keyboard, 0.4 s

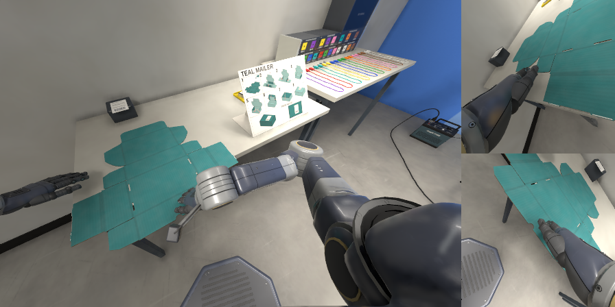R -83 488 174, 19 97 -14, -77 23 60, 30, tips 55 104 74, 27 143 97, 4 153 102, -18 145 97, -40 123 85. L -546 492 213, 3 100 8, -28 8 -96, 30, tips 55 -104 75, 27 -143 97, 4 -155 101, -17 -144 97, -40 -123 85. Base. Camera 1295, 0 74 67, 100 0 0

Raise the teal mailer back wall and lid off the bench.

R> f28 middle 0 1 -1 L> a42 f39 w68 i9 e9 l4 x1 middle 0 1 0
